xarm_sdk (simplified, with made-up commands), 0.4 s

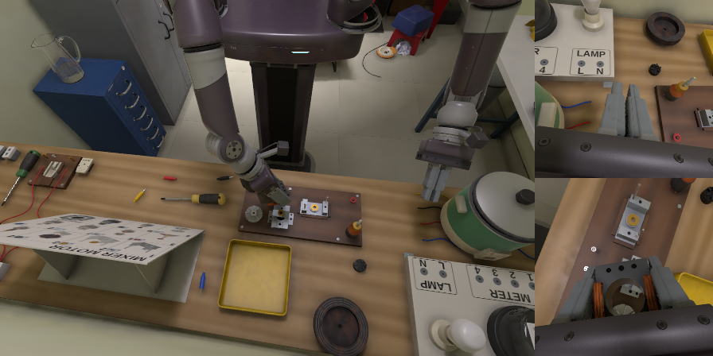R 422 54 111, -2 51 -86, 84 47 26, 58. L 423 401 176, 77 -13 -63, -17 -99 -1, 7. Base. Camera 739 89 738, -49 -10 -87, -14 99 -4
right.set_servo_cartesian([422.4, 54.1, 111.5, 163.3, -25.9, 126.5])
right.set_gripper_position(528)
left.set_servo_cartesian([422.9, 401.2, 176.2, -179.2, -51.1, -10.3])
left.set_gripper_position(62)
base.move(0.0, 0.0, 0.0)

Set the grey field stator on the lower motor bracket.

right.set_servo_cartesian([420.5, 157.7, 119.8, 176.0, -46.4, 96.0])
right.set_gripper_position(437)
left.set_gripper_position(76)
